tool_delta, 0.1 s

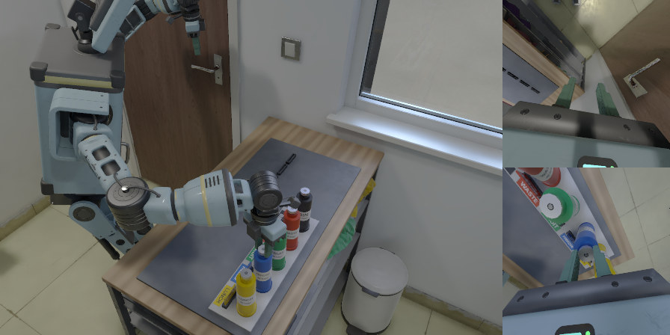R 33 844 682, 0 100 0, 65 0 -76, 26. L -213 666 1537, 8 100 1, -7 0 100, 39. Base. Camera 1025, 0 64 77, 100 0 0

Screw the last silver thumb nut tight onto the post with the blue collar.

R500500500500500522491 B500500500
